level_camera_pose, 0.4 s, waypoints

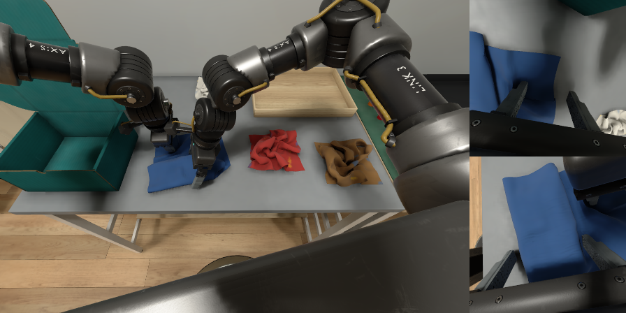R -121 493 305, -37 93 -8, -19 0 98, 110. L -206 486 411, -6 94 33, -7 -34 94, 66. Base. Head -14 55. Camera 513, 0 82 57, 100 0 0
R470623326463593492481500598110 L449621353494594533493466594066 B500500500 E500500

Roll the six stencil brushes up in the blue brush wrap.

R470624326463592492481500598110 L448622353494594534493466594066
